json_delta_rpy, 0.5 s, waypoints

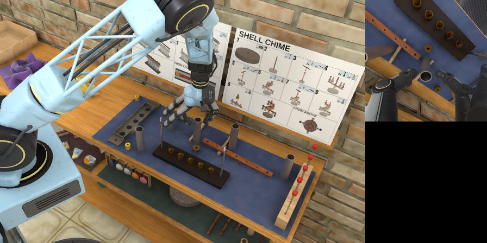R 697 67 129, 0 0 -100, -86 51 0, 43, tips 0 -34 176, 30 125 157, 0 32 178, -30 125 157. Camera 79 -702 1078, 42 58 -70, 82 -57 1

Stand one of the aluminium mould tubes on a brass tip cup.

{"arm": {"position": {"x": -0.4, "y": 1.1, "z": 0.3}, "grip": 0.19, "thumb": {"thumb_x": 0.0, "thumb_y": 8.0, "thumb_z": 0.0}, "index": {"index_x": 0.0, "index_y": -0.1, "index_z": 0.1}, "middle": {"middle_x": 0.0, "middle_y": -9.1, "middle_z": 0.0}, "ring": {"ring_x": 0.0, "ring_y": -0.8, "ring_z": 0.0}}}
